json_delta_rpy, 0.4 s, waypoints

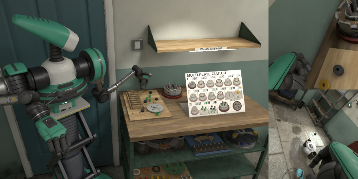R 485 -202 278, 13 2 -99, 97 21 13, 5, tips 15 32 125, 16 61 126, 7 43 74, -10 40 66, -21 39 59. L -31 699 47, -1 0 -100, 34 -94 0, 23, tips 16 -20 106, 16 -73 107, 6 -43 74, -10 -40 66, -21 -39 60. Base. Camera 1076 -389 801, -67 59 -44, 66 75 0

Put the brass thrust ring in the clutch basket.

{"right": {"position": {"x": 0.2, "y": -0.1, "z": -0.1}, "grip": 0.06, "thumb": {"thumb_x": -0.1, "thumb_y": 0.1, "thumb_z": 0.0}, "index": {"index_x": 0.6, "index_y": 0.1, "index_z": 0.0}, "middle": {"middle_x": 0.0, "middle_y": 0.0, "middle_z": 0.1}, "ring": {"ring_x": -0.1, "ring_y": 0.0, "ring_z": -0.2}, "little": {"little_x": 0.3, "little_y": 0.0, "little_z": 0.0}}, "left": {"position": {"x": 5.9, "y": -7.0, "z": -36.4}, "rotation": {"roll": 0.1, "pitch": 0.4, "yaw": 7.5}, "thumb": {"thumb_x": -0.3, "thumb_y": -0.2, "thumb_z": 0.2}, "index": {"index_x": -0.1, "index_y": 0.0, "index_z": -0.1}, "middle": {"middle_x": 0.0, "middle_y": -0.3, "middle_z": -0.3}, "ring": {"ring_x": 0.0, "ring_y": -0.1, "ring_z": 0.0}, "little": {"little_x": -0.7, "little_y": -0.7, "little_z": -0.8}}, "base": {"forward": -0.1, "left": 0.0, "turn_left": 0.0}}
